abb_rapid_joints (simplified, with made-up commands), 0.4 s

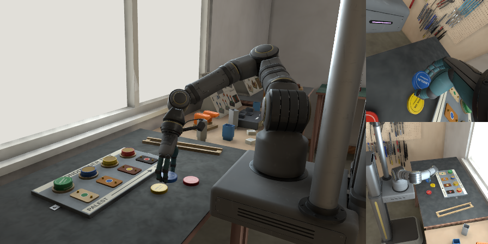R joints -111 -65 -101 130 -40 44 -66, 337 106 72, -1 0 -100, -15 99 0, 47, tips 13 9 104, 18 68 105, 3 69 105. Torso joints 554. Base. Camera -66 758 453, 46 -84 -28, -87 -49 2
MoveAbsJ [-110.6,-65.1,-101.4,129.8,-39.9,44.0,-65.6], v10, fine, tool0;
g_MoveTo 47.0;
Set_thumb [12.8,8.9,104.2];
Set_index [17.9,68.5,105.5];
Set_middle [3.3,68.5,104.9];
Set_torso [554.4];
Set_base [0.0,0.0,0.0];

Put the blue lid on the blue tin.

MoveAbsJ [-127.0,-65.8,-108.0,108.2,-38.7,39.5,-54.7], v300, fine, tool0;
g_MoveTo 32.3;
Set_thumb [13.1,15.6,104.1];
Set_index [17.7,63.0,105.2];
Set_middle [3.3,67.1,104.6];
Set_base [0.1,-0.2,0.0];
